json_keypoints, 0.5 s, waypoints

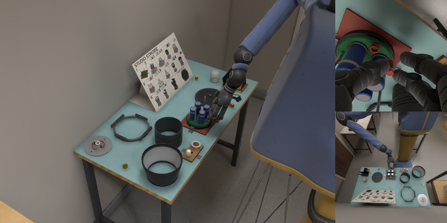R 492 -314 862, 33 17 -93, -51 86 -2, 9, tips 0 -14 178, 15 22 178, -15 13 179. Base. Camera -36 996 2070, 40 -65 -65, -85 -52 0
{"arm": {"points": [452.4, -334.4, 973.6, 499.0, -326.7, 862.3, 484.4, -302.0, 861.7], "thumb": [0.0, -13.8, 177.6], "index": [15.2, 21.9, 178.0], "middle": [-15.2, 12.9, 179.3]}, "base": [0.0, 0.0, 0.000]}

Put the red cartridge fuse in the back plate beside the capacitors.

{"arm": {"points": [451.1, -357.9, 969.3, 500.3, -351.3, 859.5, 492.1, -332.1, 859.0], "thumb": [0.0, -11.4, 176.6], "index": [15.2, 12.7, 178.0], "middle": [-15.2, 9.5, 178.1]}, "base": [-0.1, 0.6, 0.000]}
